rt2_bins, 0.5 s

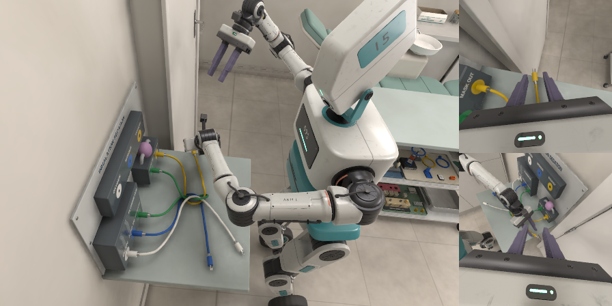R 414 -288 373, 45 46 -77, 72 -69 1, 40. L 480 -223 63, 14 -59 -80, -97 -23 0, 40. Base. Camera 481 648 996, -11 -66 -74, -99 6 10

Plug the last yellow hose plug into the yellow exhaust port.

0 128 128 128 128 128 128 175 129 126 123 128 128 128 174 128 128 128
